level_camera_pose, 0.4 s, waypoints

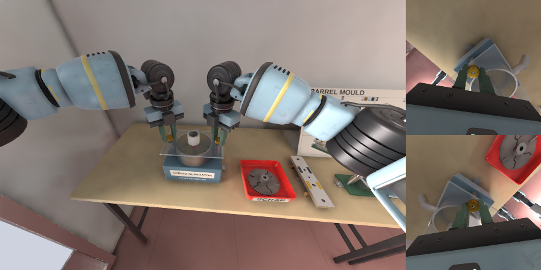R 55 310 359, 0 100 -1, 66 0 -75, 25. L -120 309 375, 0 100 0, 84 0 54, 25. Base. Head 2 39. Camera 467, 0 63 78, 100 0 0
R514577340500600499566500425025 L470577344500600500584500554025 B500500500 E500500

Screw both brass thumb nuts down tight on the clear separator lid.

R514577340500600500489500401000 L470577344500600500597500475000
